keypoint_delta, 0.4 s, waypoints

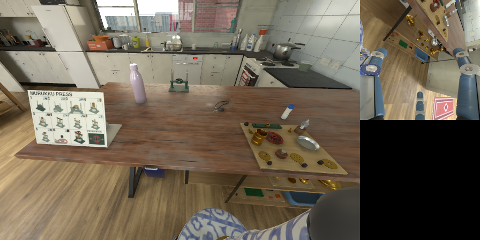R 414 465 -55, 44 58 69, 89 -40 -23, 142, tips 0 -82 147, 71 41 147, -71 41 147. Base. Head 14 40. Camera 564, 0 64 77, 100 0 0

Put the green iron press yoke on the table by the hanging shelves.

R500501501501500500501500500 B564493535
